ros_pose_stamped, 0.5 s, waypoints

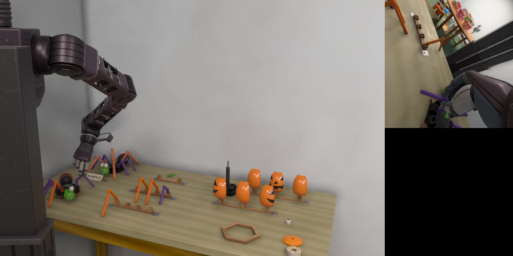R 398 -104 82, 3 25 -97, -100 -2 -4, 5, tips 12 28 104, 20 46 105, 5 46 106, -8 36 47, -18 35 43. Base. Camera -1007 -462 611, 97 -4 -24, -4 -100 0
pose: {position: {x: 0.3977, y: -0.1044, z: 0.0822}, orientation: {x: -0.712, y: 0.691, z: 0.074, w: 0.100}}
gripper: {position: 0.0054}
thumb: {thumb_x: 0.0124, thumb_y: 0.0280, thumb_z: 0.1041}
index: {index_x: 0.0198, index_y: 0.0464, index_z: 0.1052}
middle: {middle_x: 0.0047, middle_y: 0.0456, middle_z: 0.1056}
ring: {ring_x: -0.0082, ring_y: 0.0356, ring_z: 0.0472}
little: {little_x: -0.0184, little_y: 0.0352, little_z: 0.0426}
base: {forward: 0.0000, left: 0.0000, turn_left: 0.000}

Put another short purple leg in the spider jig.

pose: {position: {x: 0.3981, y: -0.1051, z: 0.0750}, orientation: {x: -0.716, y: 0.686, z: 0.085, w: 0.096}}
gripper: {position: 0.0000}
thumb: {thumb_x: 0.0128, thumb_y: 0.0379, thumb_z: 0.1011}
index: {index_x: 0.0188, index_y: 0.0419, index_z: 0.1035}
middle: {middle_x: 0.0049, middle_y: 0.0404, middle_z: 0.1029}
ring: {ring_x: -0.0082, ring_y: 0.0354, ring_z: 0.0473}
little: {little_x: -0.0181, little_y: 0.0348, little_z: 0.0429}
